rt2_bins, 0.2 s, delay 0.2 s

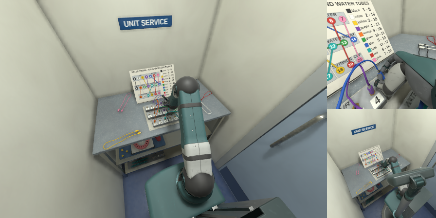R 725 -105 48, 61 42 -67, 52 -85 -6, 1, tips 19 34 107, 18 56 108, 6 45 63. Base. Head -19 47. Camera 16 148 740, 65 -22 -73, -32 -95 0

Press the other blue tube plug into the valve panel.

0 125 127 128 110 139 143 255 128 128 128 128 128 128 128 128 128 128 128 128 128 128
